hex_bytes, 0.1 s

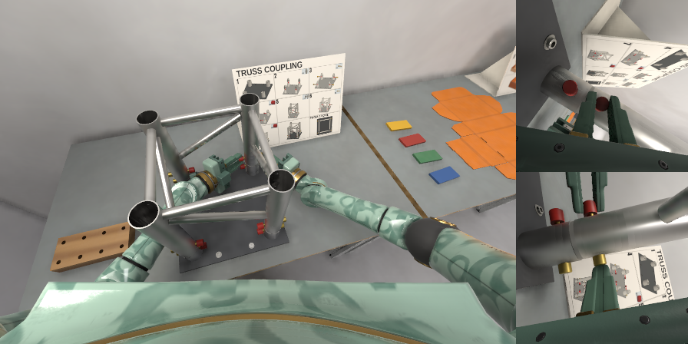R 29 544 427, -69 0 72, -1 -100 -1, 0. L -66 544 404, 64 18 74, -11 -94 33, 17. Base. Head 0 57. Camera 636, 0 84 54, 100 0 0

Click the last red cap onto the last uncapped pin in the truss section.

7DF8007D7800800800FFF8138057D4800800800FFF800800800800800
